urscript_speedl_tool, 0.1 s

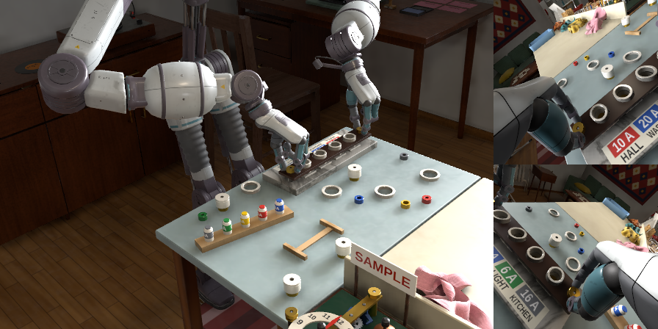R 71 826 1390, 0 100 0, 88 0 -48, 8, tips 21 37 153, 24 76 155, 9 55 78. L 296 826 1599, 0 100 -1, -54 1 84, 8, tips 21 -37 153, 27 -75 155, 9 -56 79. Base. Camera 1673, -3 51 86, 100 6 0

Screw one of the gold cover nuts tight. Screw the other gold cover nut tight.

speedl(in_tool([0.006, 0.004, 0.000, -0.01, 0.01, 0.50]), a=5) # right
rq_move(255) # right
set_thumb([0.000, 0.000, 0.000]) # right
set_index([0.000, 0.000, 0.000]) # right
set_middle([0.000, 0.000, 0.000]) # right
speedl(in_tool([0.000, 0.000, 0.000, 0.00, 0.00, 0.00]), a=5) # left
rq_move(255) # left
set_thumb([0.000, 0.000, 0.000]) # left
set_index([0.000, 0.000, 0.000]) # left
set_middle([0.000, 0.000, 0.000]) # left
set_base([0.000, 0.000, 0.00])
